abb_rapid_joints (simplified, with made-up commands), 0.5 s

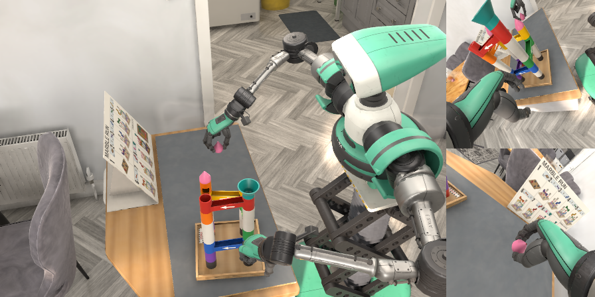R joints 95 83 -98 128 52 -57 57, 469 -284 885, 0 0 -100, 100 0 0, 26, tips 15 26 124, 24 67 125, 7 69 125, -10 41 57, -21 40 51. L joints 77 81 -68 108 114 -65 -50, 454 283 935, 1 0 -100, -34 94 0, 46, tips 15 -16 124, 24 -77 125, 7 -77 125, -10 -40 66, -22 -39 60. Torso joints 226. Base. Camera 647 967 1942, -12 -76 -64, -98 19 -4
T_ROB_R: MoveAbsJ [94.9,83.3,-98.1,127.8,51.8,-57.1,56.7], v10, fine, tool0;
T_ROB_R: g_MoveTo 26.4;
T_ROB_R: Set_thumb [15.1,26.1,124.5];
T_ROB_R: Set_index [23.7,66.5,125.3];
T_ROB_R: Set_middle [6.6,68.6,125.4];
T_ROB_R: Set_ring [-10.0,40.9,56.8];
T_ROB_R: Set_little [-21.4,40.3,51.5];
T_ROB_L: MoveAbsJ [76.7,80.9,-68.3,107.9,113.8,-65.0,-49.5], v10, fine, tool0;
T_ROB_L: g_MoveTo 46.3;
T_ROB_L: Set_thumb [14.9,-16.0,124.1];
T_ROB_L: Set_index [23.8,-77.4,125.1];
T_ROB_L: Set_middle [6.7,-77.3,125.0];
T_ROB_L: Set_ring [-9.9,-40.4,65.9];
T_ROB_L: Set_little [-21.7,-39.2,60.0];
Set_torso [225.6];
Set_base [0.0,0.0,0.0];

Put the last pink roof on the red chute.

T_ROB_R: MoveAbsJ [101.0,64.6,-89.0,125.4,60.0,-74.7,64.8], v300, fine, tool0;
T_ROB_R: g_MoveTo 11.9;
T_ROB_R: Set_thumb [17.3,52.0,116.4];
T_ROB_R: Set_index [22.0,54.6,122.1];
T_ROB_R: Set_middle [6.1,54.6,120.4];
T_ROB_R: Set_ring [-10.0,42.9,55.8];
T_ROB_R: Set_little [-20.9,40.1,51.4];
T_ROB_L: MoveAbsJ [76.6,80.9,-68.4,107.9,113.8,-65.0,-49.6], v10, fine, tool0;
T_ROB_L: g_MoveTo 46.5;
T_ROB_L: Set_thumb [14.7,-16.2,124.2];
T_ROB_L: Set_index [23.7,-76.8,125.1];
T_ROB_L: Set_middle [6.6,-76.8,125.0];
T_ROB_L: Set_ring [-9.9,-40.4,65.4];
T_ROB_L: Set_little [-21.5,-39.2,59.5];
